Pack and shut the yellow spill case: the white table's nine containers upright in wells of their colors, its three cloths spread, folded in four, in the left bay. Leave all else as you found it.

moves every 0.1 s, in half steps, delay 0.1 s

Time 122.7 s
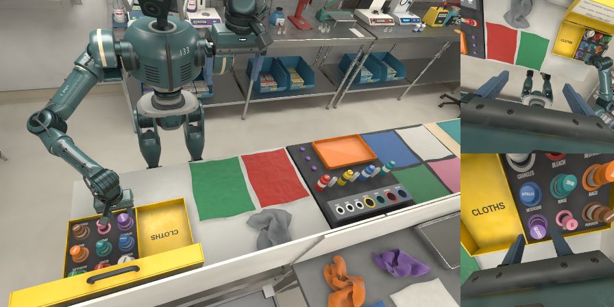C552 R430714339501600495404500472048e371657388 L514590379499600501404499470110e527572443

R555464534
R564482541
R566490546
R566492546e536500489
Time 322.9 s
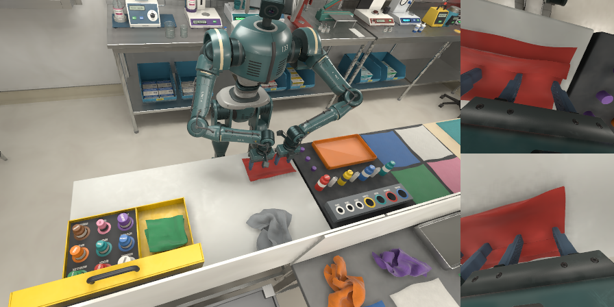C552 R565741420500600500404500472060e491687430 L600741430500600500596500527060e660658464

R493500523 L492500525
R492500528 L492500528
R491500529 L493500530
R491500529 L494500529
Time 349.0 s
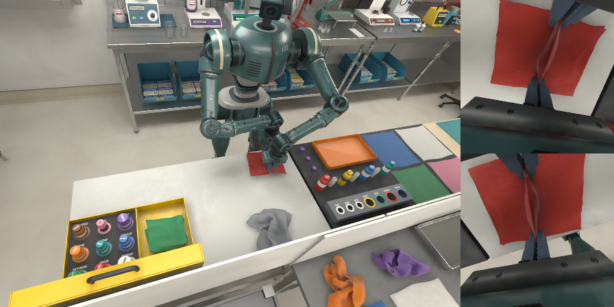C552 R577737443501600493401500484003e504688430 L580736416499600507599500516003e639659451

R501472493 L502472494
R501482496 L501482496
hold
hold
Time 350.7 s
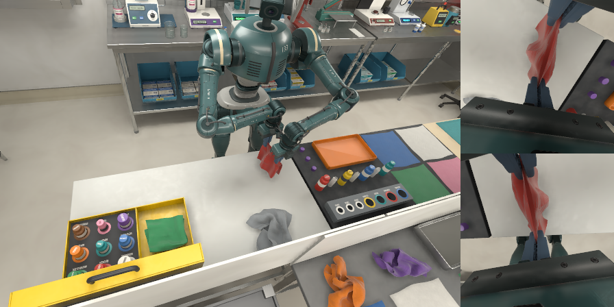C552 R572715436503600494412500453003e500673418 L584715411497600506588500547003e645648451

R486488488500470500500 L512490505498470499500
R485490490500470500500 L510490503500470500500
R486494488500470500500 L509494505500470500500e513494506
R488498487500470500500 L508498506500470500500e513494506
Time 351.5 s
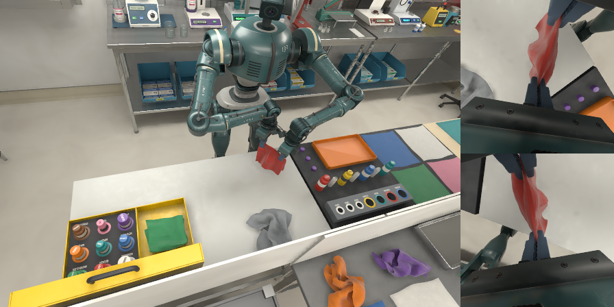C552 R567712431506600496441500419003e491667415 L587711413495600505559500580003e651647454

R489500485500470500500 L506500508498470499500
R492500485500470500500 L505500510500470500500
R492500485502470501500 L505500510500470500500
R493500484500470500500 L504500508500470500500
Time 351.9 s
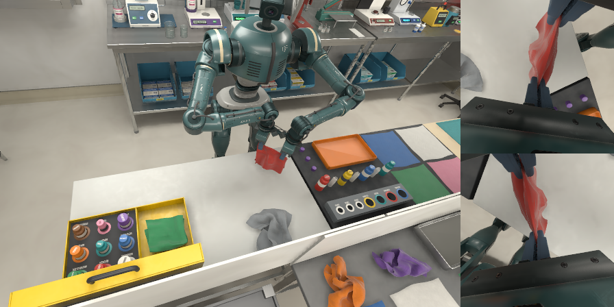C552 R565712428507600497461500408003e488664414 L589711415494600503540500592003e653648455

R493500484500470500500 L502500510500470500500
R493500484500470500500 L502500510500470500500
R494500482500470500500 L502500510498470499500
R494500482499470502500 L502500510498470499500
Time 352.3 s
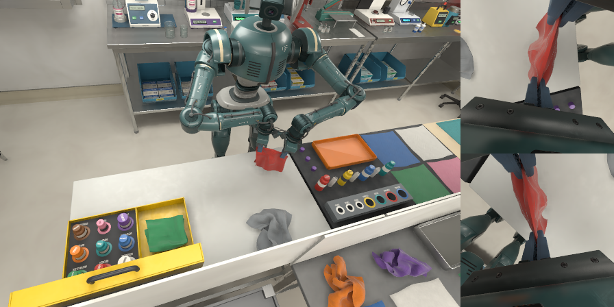C552 R563712424507600499480501402003e485662413 L589711417493600502521500598003e655649457

R496500483499470502500 L501500511500470500500
R496500483500470500500 L499500510500470500500e505500504
R497500482500470500500 L498502512500470500500e505498504
R497500482500470500500 L498500512500470500500
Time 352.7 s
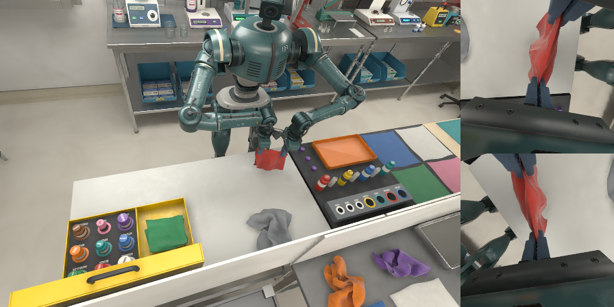C552 R562712420507600500505500400003e484660413 L589711419493600500496500600003e656650458

R499502483500470500500 L498500512500470500500
R500502484500472500500 L497500510500472500500
R499500489500478500500 L496500507500478500500
R499500492500488500500 L499500504500488500500
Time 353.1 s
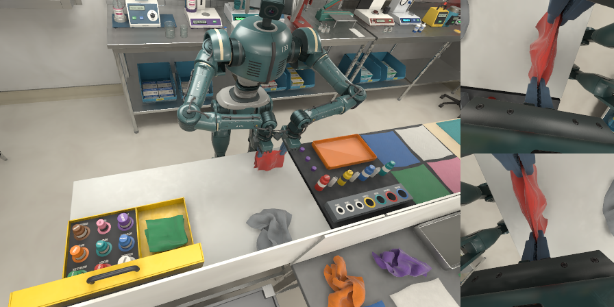C552 R562712416507600502526500404003e483658412 L589712421493600499474500597003e657650459

R500500497500494500500 L500500503500494500500
hold
L500500500
hold
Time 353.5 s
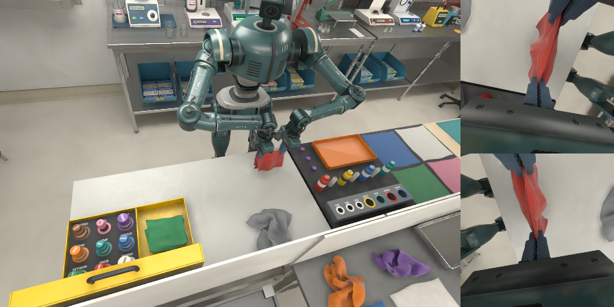C552 R562712415507600502532500405003e483657412 L588712422493600498468500595003e657651459

hold
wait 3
B500499500
B500497500
B500494500
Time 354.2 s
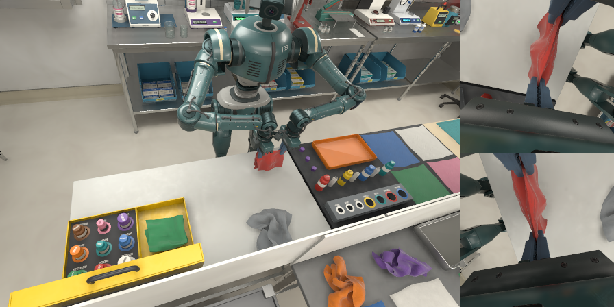C552 R562712415507600502532500405003e483657412 L588712422493600498468499595003e657651459

R498500499 B500491500
B500489500
B500487500
B500484499
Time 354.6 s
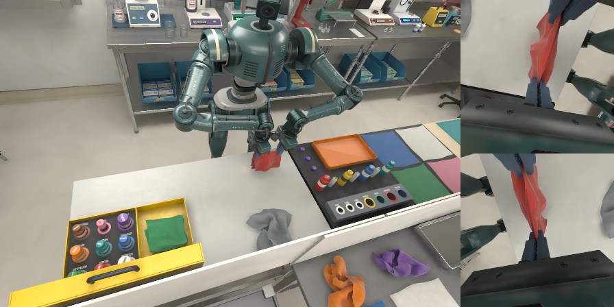C552 R558712414507600502532500405003e480657411 L584712421493600498468499595003e654651458

B500481499
B500479500
B501477500
B501475500
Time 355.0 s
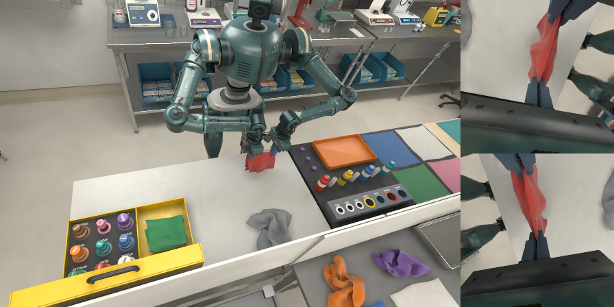C552 R550712412507600502532500405003e472657409 L576712418493600498468500595003e646651456

B500473499
B500471499
B500470499
B500468500
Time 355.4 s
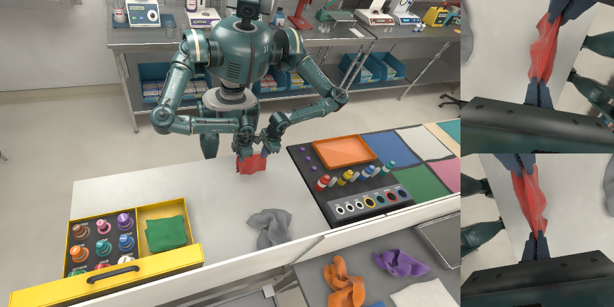C552 R538712408507600502532500405003e461657405 L565712414493600498468500595003e635651452

B500466500
B501465500
B501464499
B500462499
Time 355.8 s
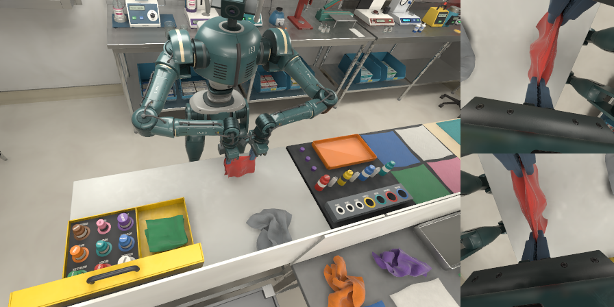C552 R524712403507600502532500405003e447657401 L550712410493600498468500595003e621651448

B500461499
B500461499
B501461499
B501460500
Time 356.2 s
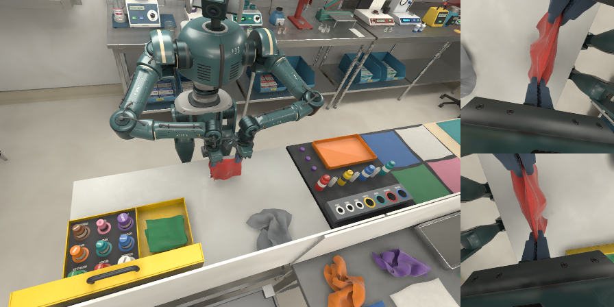C552 R508712398507600502532500405003e431657396 L534712405493600498469500595003e605651442

B500460500
B500460499
B500460499
B500460499
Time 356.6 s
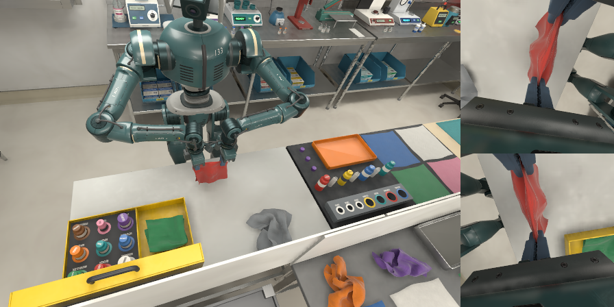C552 R491712393507600502531500405003e414657391 L517711400493600498469500595003e589651437

B500461499
B501462499
B501463500
B501463500
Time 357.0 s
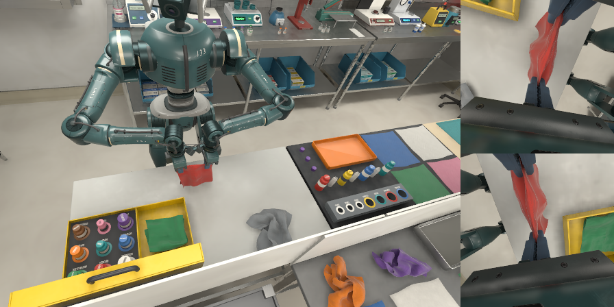C552 R476712389507600502531500405003e398657386 L503712395493600498469500595003e572651431

B500464499
B500466499
B500468500
B500469500
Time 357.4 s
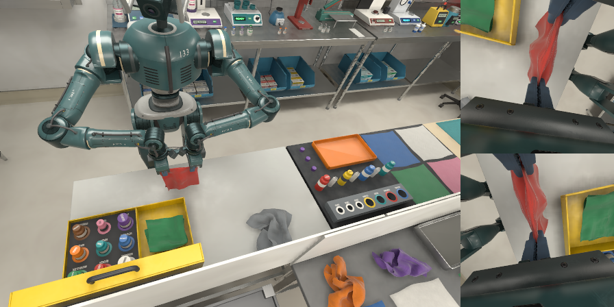C552 R459712384507600502531500405003e383657382 L486712390493600498469500595003e557651427

B500471499
B500473499
B501474500
B501476500
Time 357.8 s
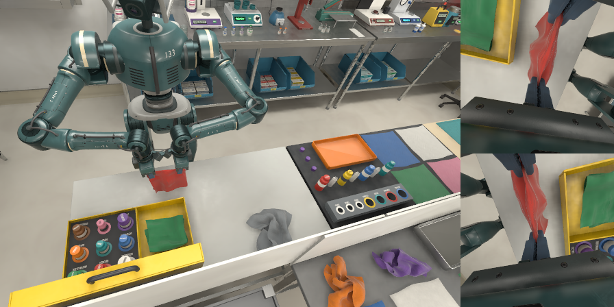C552 R448712380507600502531500405003e370657378 L474712386493600498469500595003e545651423

B500479499
B500482499
B500484500
B500486500
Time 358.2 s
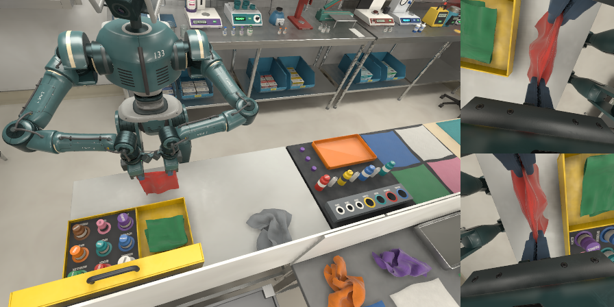C552 R439712377507600502531500405003e361657376 L465712384493600498470500595003e536651420

B500488500
B500491500
B500494500
B500496500
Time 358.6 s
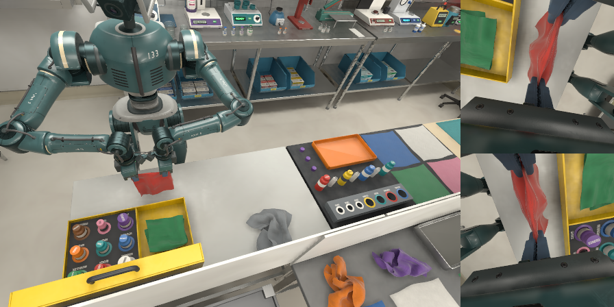C552 R434712376507600502531500405003e356657374 L461712382493600498469500595003e531651418

hold
hold
hold
hold
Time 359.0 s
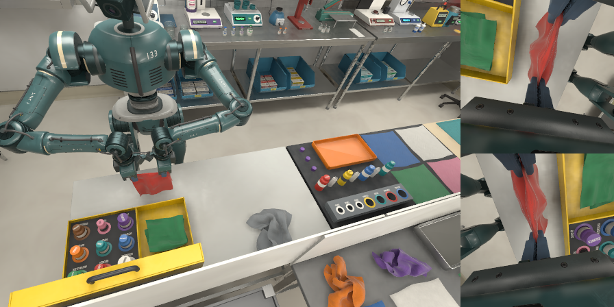C552 R434712376507600502531500405003e355657374 L460712382493600498470500595003e530651418

hold
hold
L500500500
hold
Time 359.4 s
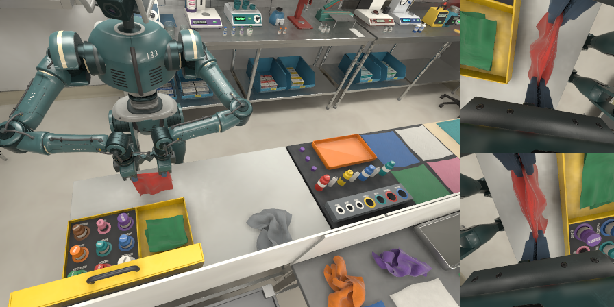C552 R434712376507600502531500405003e355657374 L460712382493600498469500595003e530651418

hold
hold
R514506478 L514506478
R526514454500498500500 L525514455500498500500
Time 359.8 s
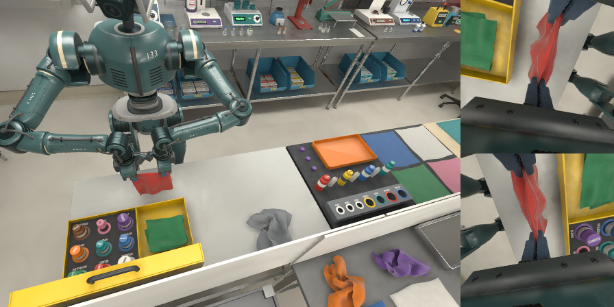C552 R434712375507600502531500405003e355657374 L460712382493600498470500595003e530651418

R532516443 L531516445
R531516445500498500500 L530516446500498500500
R527516447 L526516448
R524516447 L523516448500498500500
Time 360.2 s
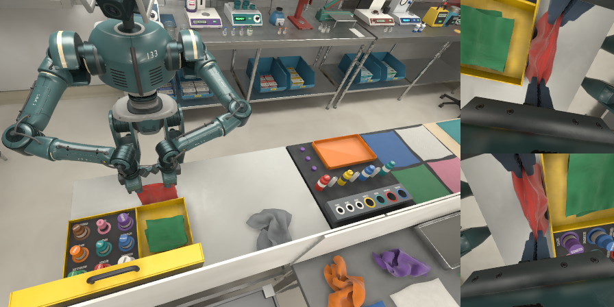C552 R441716363507600503532501405003e362658373 L467715370493600499468499595003e529651418

R520518449 L520516449
R517518452 L516516450
R514518452 L513518451
R514518452 L512518452
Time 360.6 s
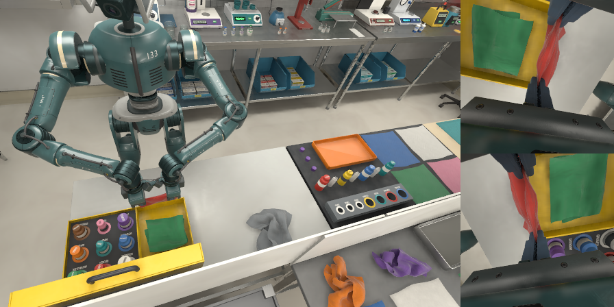C552 R445719352507600503532500405003e369659372 L471719359493600499468499595003e525653415

R515518455498498499500 L512516455497500500500
R512516458496498499500 L512516458496500499500
R511518462494500498500 L511518459493500499500
R513518463493500496500 L511518462493500499500e481500489
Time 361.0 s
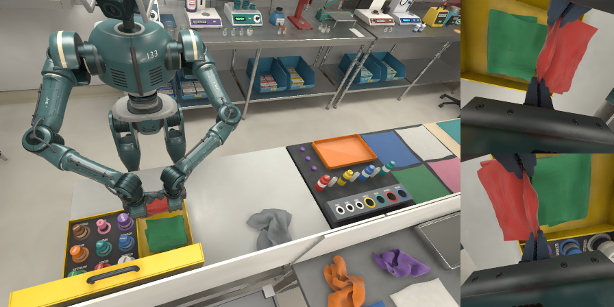C552 R448723343507600501533499406003e375659372 L474723349494600497468501595003e519654412

R510518464493500499500 L511518462493498499500
R511518465493500499500 L510516464494498498500
R510518469493500499500 L507518470494500498500
R509520474493500496500 L508518472491500498500
